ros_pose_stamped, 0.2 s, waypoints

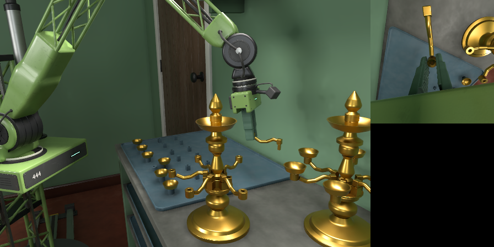R 899 -1 916, 14 -3 -99, -20 -98 0, 17. Base. Camera 956 -774 1170, -30 92 -25, 95 30 -5
pose: {position: {x: 0.8990, y: -0.0006, z: 0.9165}, orientation: {x: 0.993, y: -0.099, z: 0.069, w: 0.007}}
gripper: {position: 0.0167}
base: {forward: 0.0000, left: 0.0000, turn_left: 0.000}

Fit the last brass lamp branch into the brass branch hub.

pose: {position: {x: 0.9355, y: -0.0364, z: 0.9333}, orientation: {x: 0.857, y: -0.510, z: 0.063, w: 0.036}}
gripper: {position: 0.0068}
